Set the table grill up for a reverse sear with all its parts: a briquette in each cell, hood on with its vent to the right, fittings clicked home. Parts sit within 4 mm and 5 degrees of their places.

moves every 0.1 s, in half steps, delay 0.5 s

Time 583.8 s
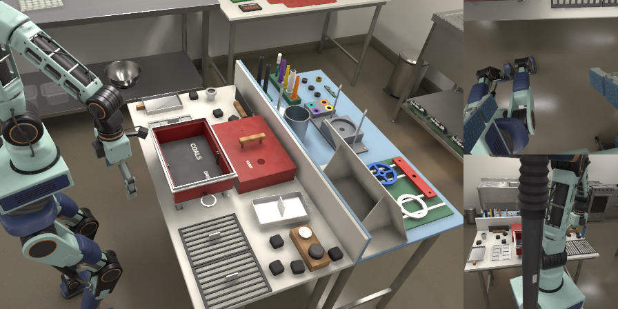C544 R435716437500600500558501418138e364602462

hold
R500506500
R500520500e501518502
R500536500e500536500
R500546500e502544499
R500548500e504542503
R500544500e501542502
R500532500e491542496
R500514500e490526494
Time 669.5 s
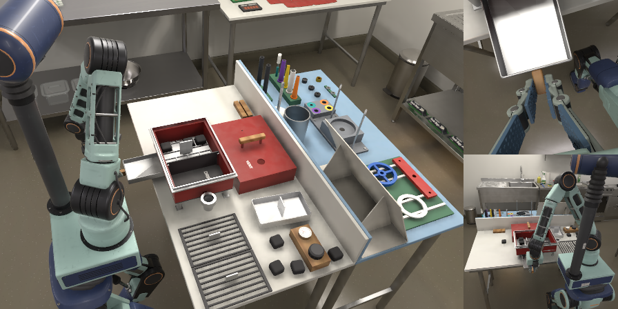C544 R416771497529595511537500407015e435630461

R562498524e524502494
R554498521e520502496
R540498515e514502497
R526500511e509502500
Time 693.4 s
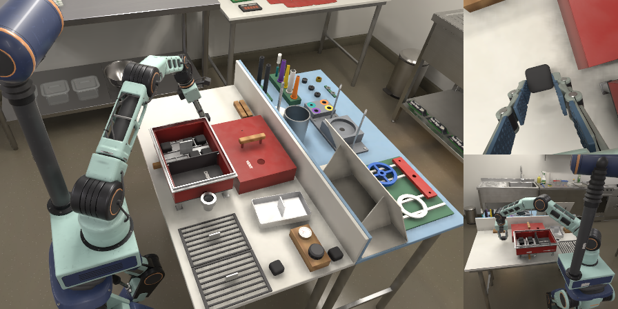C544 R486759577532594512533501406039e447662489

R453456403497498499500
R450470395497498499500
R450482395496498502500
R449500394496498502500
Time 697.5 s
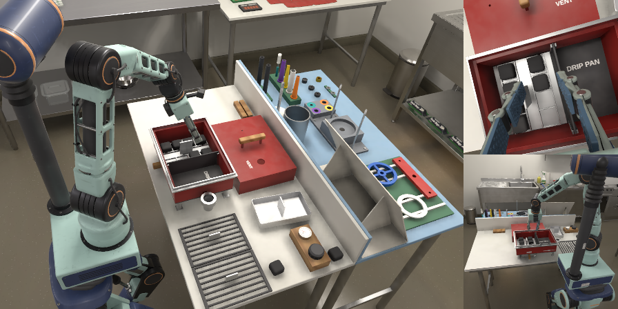C544 R489733507531594513537501407054e436618432

R600512425
R602512424
R602512424
R600512425
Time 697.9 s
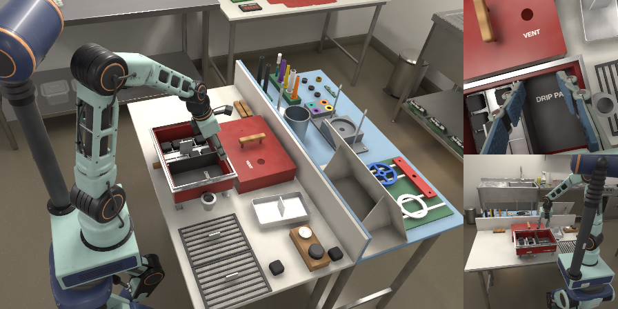C544 R511736490531594513537501407054e441618429

R600512425
R602512424
R600512425
R599512426499498498500
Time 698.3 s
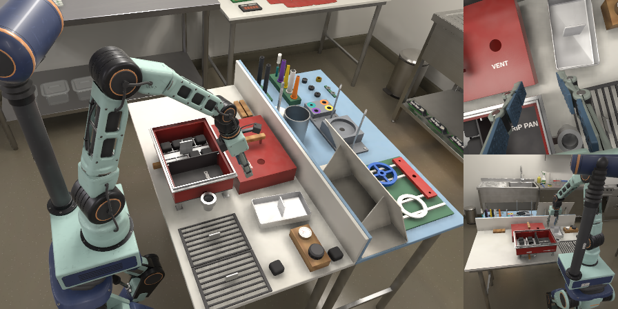C544 R533738473531594513537501407054e451620429

R600512425
R602512424
R602512424
R601512422
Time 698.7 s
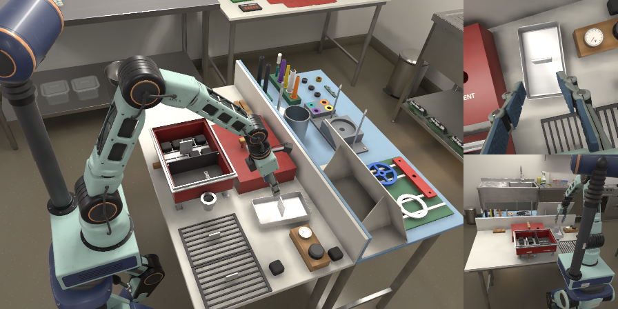C544 R555741457531594513537501407054e465625426

R600516423
R597526426
R590540435
R565566452
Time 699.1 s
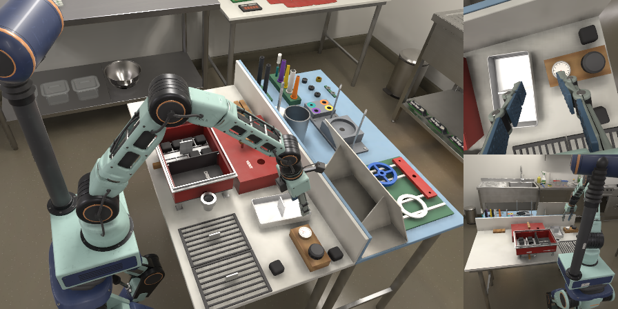C544 R577743440531594513538501408054e481634421

R540584472
R517574489
R504550498
R498524501
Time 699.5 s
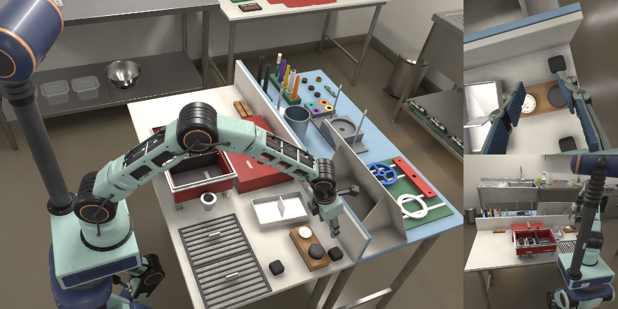C544 R598749424530594513538501408054e497648413

R499508503
hold
hold
R496520502500496500500
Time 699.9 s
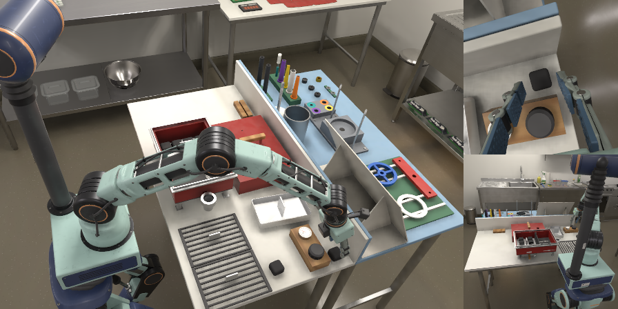C544 R604764420531594513538501408054e504658411

R493538504500494500500
R494540501500496500500
R498528501
R500520500
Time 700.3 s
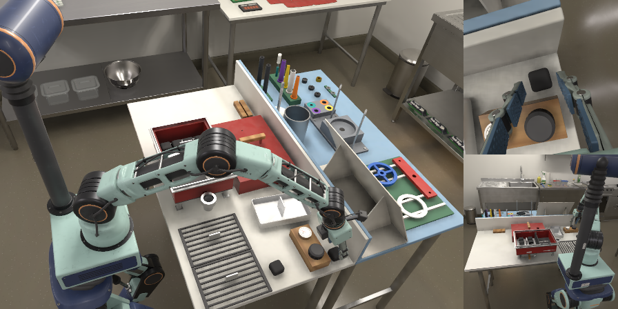C544 R604765420531594513538500408054e504658411

R500514500500500500460
R500506500500500500460
R500502500500500500460
R500500500500500500460
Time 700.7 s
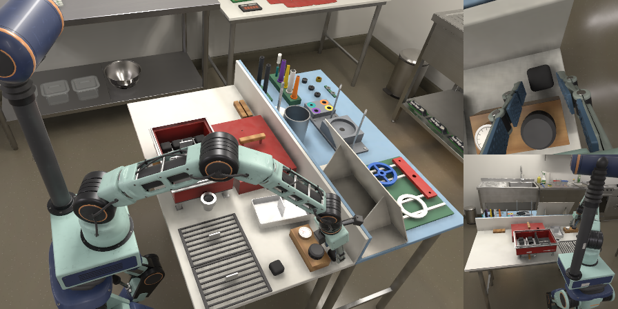C544 R603773420531594514541500409054e506662410

hold
hold
R500496500
R500476500
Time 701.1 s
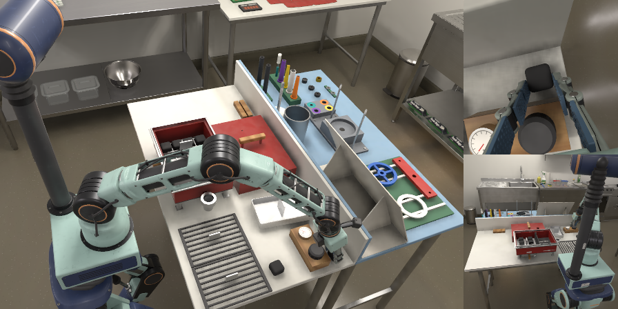C544 R603775420531594514541500409039e507663410

R499450503
R492422506
R481406512
R460402523
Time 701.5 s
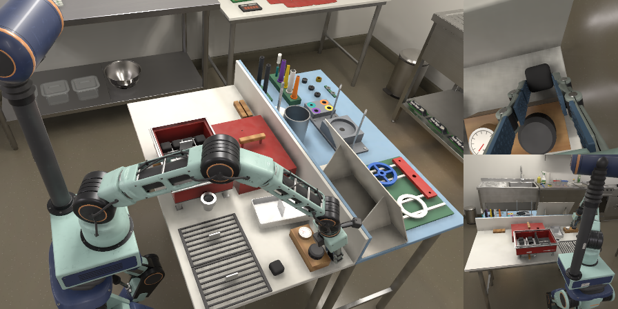C544 R603775420531594514541500409039e506662410

R443406537
R425430551
R412454560
R405472564
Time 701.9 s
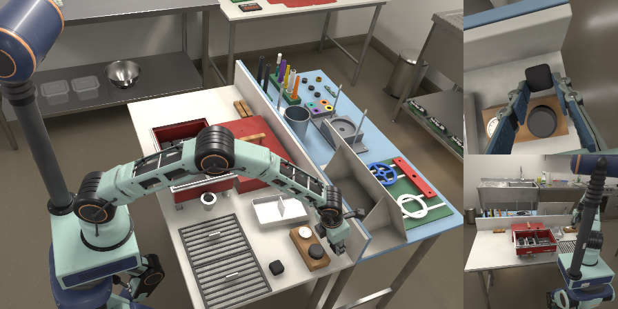C544 R601759422531594514541500409039e501653411

R400482564
R397486566
R401488566501502502500
R399488566
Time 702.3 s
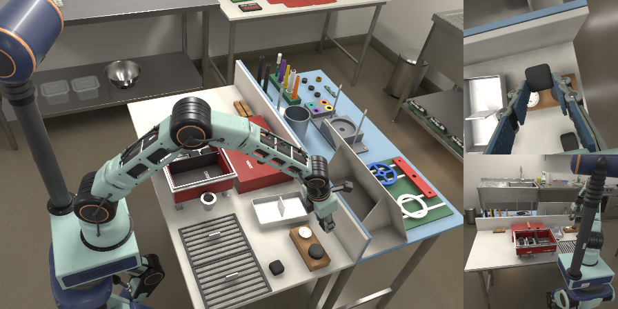C544 R585743432532594514541500409039e485637416

R399488566
R401488566499500503500
R399488566
R401488566
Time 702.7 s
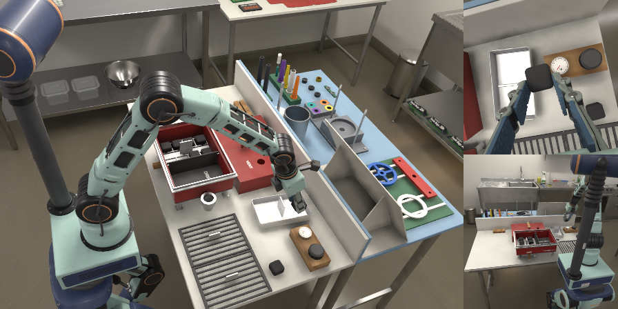C544 R563739447532594514540500408039e469626421

R399488566
R399488566501502502500
R398488567
R398488567
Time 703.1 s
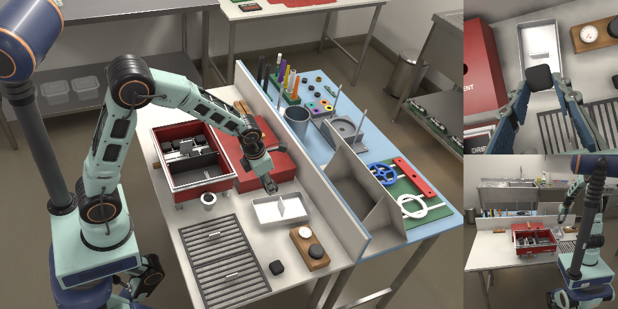C544 R541737461532594514539500408039e453620424

R401488566
R398488567
R398488567501502502500
R399490566
